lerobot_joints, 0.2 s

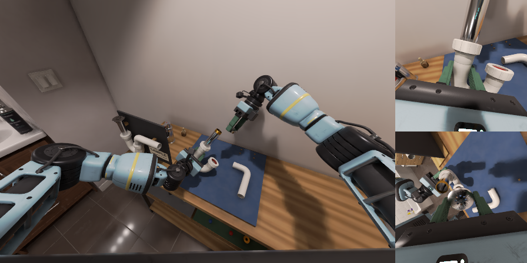R joints 87 26 -64 56 -78 96 -6, 566 -164 1080, -17 51 -84, 55 -66 -51, 55. L joints 84 22 -114 100 -17 -52 -97, 537 -17 956, 83 -47 -31, -56 -71 -42, 35. Torso joints 512. Base. Camera 105 -1 1447, 77 -1 -64, -1 -100 0
{"right_j1.pos": 87.4, "right_j2.pos": 26.2, "right_j3.pos": -63.5, "right_j4.pos": 56.3, "right_j5.pos": -78.3, "right_j6.pos": 96.1, "right_j7.pos": -6.0, "right_grip.pos": 50, "left_j1.pos": 84.3, "left_j2.pos": 21.9, "left_j3.pos": -113.9, "left_j4.pos": 99.8, "left_j5.pos": -17.0, "left_j6.pos": -51.9, "left_j7.pos": -97.1, "left_grip.pos": 32, "t1.pos": 511.7, "forward.pos": 0.0, "left.pos": 0.0, "turn_left.pos": 0.0}

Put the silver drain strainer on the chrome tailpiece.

{"right_j1.pos": 88.2, "right_j2.pos": 24.2, "right_j3.pos": -60.8, "right_j4.pos": 53.9, "right_j5.pos": -75.2, "right_j6.pos": 97.3, "right_j7.pos": -13.7, "right_grip.pos": 41, "left_j1.pos": 84.3, "left_j2.pos": 22.0, "left_j3.pos": -113.8, "left_j4.pos": 99.9, "left_j5.pos": -17.2, "left_j6.pos": -52.0, "left_j7.pos": -97.0, "left_grip.pos": 22, "t1.pos": 511.8, "forward.pos": 0.0, "left.pos": -0.1, "turn_left.pos": 0.0}
